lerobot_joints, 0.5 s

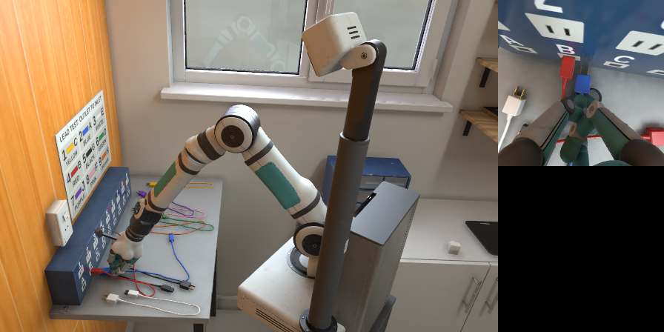R joints -24 35 110 59 14 65, 603 293 20, 34 37 -87, -4 -91 -41, 11, tips 0 24 109, -23 9 81, 5 6 145, 4 -8 129, -8 -4 145. Torso joints 672. Base. Camera -285 825 944, 51 -71 -48, -80 -60 5
{"j1.pos": -23.5, "j2.pos": 34.8, "j3.pos": 110.1, "j4.pos": 59.0, "j5.pos": 13.8, "j6.pos": 64.9, "grip.pos": 7, "thumb_x.pos": 0.0, "thumb_y.pos": 23.7, "thumb_z.pos": 109.2, "index_x.pos": -22.5, "index_y.pos": 9.2, "index_z.pos": 81.5, "middle_x.pos": 5.4, "middle_y.pos": 6.0, "middle_z.pos": 145.5, "ring_x.pos": 4.2, "ring_y.pos": -7.6, "ring_z.pos": 128.7, "little_x.pos": -7.6, "little_y.pos": -3.8, "little_z.pos": 145.4, "t1.pos": 672.2, "forward.pos": 0.0, "left.pos": 0.0, "turn_left.pos": 0.0}

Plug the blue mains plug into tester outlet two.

{"j1.pos": -21.8, "j2.pos": 33.3, "j3.pos": 110.9, "j4.pos": 56.5, "j5.pos": 14.0, "j6.pos": 67.8, "grip.pos": 9, "thumb_x.pos": 0.0, "thumb_y.pos": 28.2, "thumb_z.pos": 100.4, "index_x.pos": -19.5, "index_y.pos": 6.9, "index_z.pos": 93.6, "middle_x.pos": 1.4, "middle_y.pos": 2.1, "middle_z.pos": 142.6, "ring_x.pos": 9.0, "ring_y.pos": -11.8, "ring_z.pos": 121.9, "little_x.pos": -2.7, "little_y.pos": -0.8, "little_z.pos": 142.6, "t1.pos": 672.2, "forward.pos": 0.2, "left.pos": 0.1, "turn_left.pos": 0.0}
